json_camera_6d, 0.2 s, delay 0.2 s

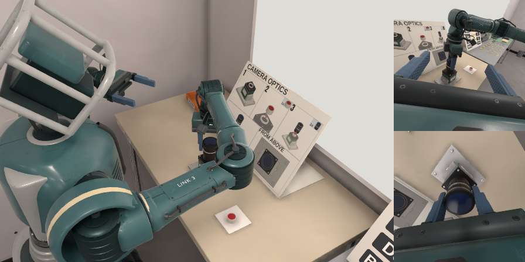R 44 51 1142, 1 80 61, -99 -5 9, 49. L -173 -120 1113, 90 30 -31, -43 58 -69, 110. Base. Camera 854, -2 -80 -60
{"right": {"position": [0.044, 0.051, 1.142], "rotation": [-0.106, 0.604, -0.790, -0.994, -0.052, 0.093], "gripper": 0.049}, "left": {"position": [-0.173, -0.120, 1.113], "rotation": [0.030, -0.756, -0.653, -0.427, 0.582, -0.693], "gripper": 0.110}, "base": [0.000, 0.000, 0.000]}

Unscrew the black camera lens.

{"right": {"position": [0.043, 0.048, 1.138], "rotation": [-0.684, 0.451, -0.573, -0.729, -0.406, 0.551], "gripper": 0.065}, "left": {"position": [-0.173, -0.120, 1.113], "rotation": [0.030, -0.756, -0.653, -0.427, 0.582, -0.693], "gripper": 0.110}, "base": [0.000, 0.000, 0.000]}
